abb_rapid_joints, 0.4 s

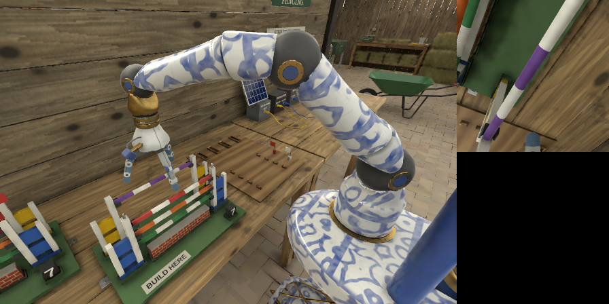R joints -47 41 -22 67 15 74 26, 519 326 1035, -1 1 -100, 100 0 -1, 142, tips 0 -82 146, 71 41 147, -71 41 147. Torso joints 553. Base. Camera 38 543 1407, 59 -61 -53, -72 -69 0
MoveAbsJ [-47.2,41.5,-21.7,67.4,15.4,74.0,26.0], vmax, fine, tool0;
g_MoveTo 142.1;
Set_thumb [0.0,-81.6,146.4];
Set_index [70.6,40.9,147.1];
Set_middle [-71.1,41.0,146.7];
Set_torso [553.0];
Set_base [0.0,0.0,0.0];

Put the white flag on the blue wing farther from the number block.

MoveAbsJ [-46.8,33.2,-22.8,75.8,13.4,73.8,23.4], vmax, fine, tool0;
g_MoveTo 115.6;
Set_thumb [0.0,-65.6,146.5];
Set_index [54.8,31.9,146.7];
Set_middle [-55.1,32.0,146.7];
Set_base [0.0,0.2,0.0];
